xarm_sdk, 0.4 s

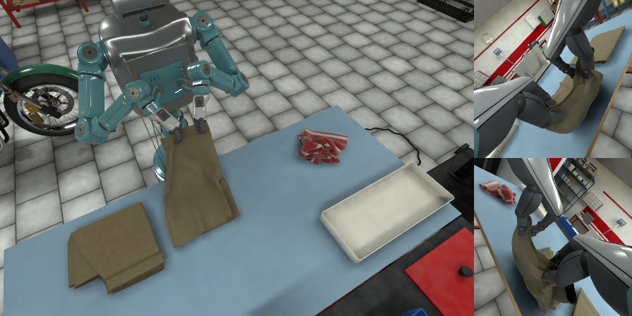R 504 -79 204, 13 5 -99, 91 39 14, 1, tips 16 34 125, 21 50 126, 4 50 125. L 507 19 205, 13 -6 -99, -89 42 -14, 0, tips 15 -35 125, 21 -50 126, 4 -50 125. Base. Camera 1188 -180 956, -53 27 -81, 49 87 -2
right.set_servo_cartesian([503.7, -78.8, 204.4, 172.0, 0.3, 113.2])
right.set_gripper_position(10)
right.move_thumb(16.4, 33.8, 125.4)
right.move_index(20.9, 50.1, 125.6)
right.move_middle(4.3, 49.7, 124.5)
left.set_servo_cartesian([506.5, 19.4, 205.2, -171.9, 0.1, -115.4])
left.set_gripper_position(0)
left.move_thumb(15.1, -35.3, 125.2)
left.move_index(20.8, -50.0, 125.5)
left.move_middle(4.2, -49.7, 125.4)
base.move(0.0, 0.0, 0.0)

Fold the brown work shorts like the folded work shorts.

right.set_servo_cartesian([508.0, -80.4, 200.3, 174.4, 0.5, 112.2])
right.set_gripper_position(0)
right.move_thumb(19.1, 67.2, 110.5)
right.move_index(18.8, 28.9, 115.4)
right.move_middle(4.8, 41.3, 119.7)
left.set_servo_cartesian([509.1, 18.5, 201.6, -173.8, 0.1, -115.4])
left.move_thumb(18.3, -67.4, 110.6)
left.move_index(18.9, -28.3, 115.0)
left.move_middle(5.0, -39.6, 120.2)
base.move(0.1, -0.1, 0.0)
